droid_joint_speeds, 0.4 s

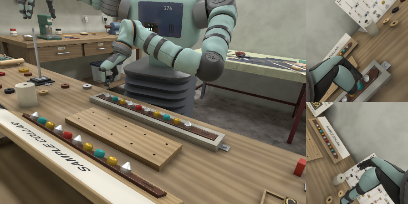R joints 90 98 -60 131 -123 87 -145, 441 -277 276, 0 0 -100, 100 0 0, 81, tips 13 -10 103, 18 89 104, 3 90 105. L joints 63 15 -63 114 68 -128 120, 395 -72 63, 0 0 -100, -97 26 0, 0, tips 18 -37 67, 14 -40 105, 5 -36 63. Torso joints 228. Camera 981 290 299, -87 -30 -39, -34 94 6

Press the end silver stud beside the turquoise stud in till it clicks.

[0.00, 0.00, 0.00, 0.00, 0.00, 0.00, 0.00, 0.00, 0.000, 0.000, 0.000, 0.000, 0.000, 0.000, 0.000, 0.000, 0.000, -0.04, 0.00, -0.05, -0.03, -0.11, 0.10, -0.05, 1.00, 0.000, 0.000, 0.000, -0.002, -0.002, 0.002, 0.000, 0.000, 0.000, 0.000]
